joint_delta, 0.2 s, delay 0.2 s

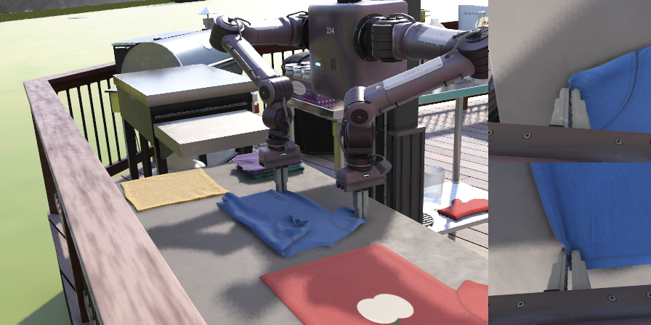R joints 96 -5 -119 101 -60 1 104, 331 64 815, 0 0 -100, 100 0 0, 5. L joints 90 95 -121 134 -66 -21 34, 247 337 814, 0 0 -100, 100 0 0, 2. Torso joints 718. Base. Camera 987 1435 1375, -35 -89 -30, -92 39 -7

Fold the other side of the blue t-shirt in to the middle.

R502501502502498501501501 L503501505500494504502498 B500500500
